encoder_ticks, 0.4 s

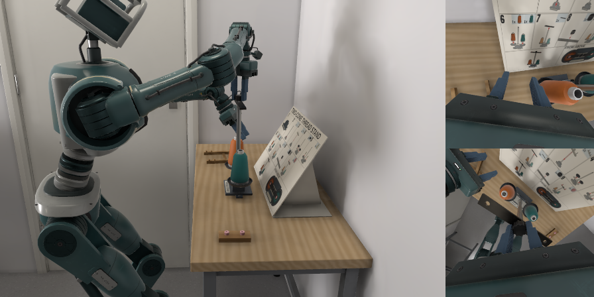R joints 109 -2 -83 61 104 -104 -155, 478 63 342, 1 1 -100, 66 -75 0, 27. L joints 56 55 -56 106 -115 65 14, 549 224 153, 51 -29 -81, -50 -86 0, 44. Torso joints 355. Base. Camera 126 -1149 594, 22 92 -33, 97 -23 1
3288,2020,1101,2740,3230,869,279,27,2689,2677,1415,3253,737,2788,2212,44,355,0,0,2048

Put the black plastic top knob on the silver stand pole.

3284,2023,1095,2746,3228,877,473,0,2690,2676,1415,3251,738,2788,2211,44,355,0,0,2048
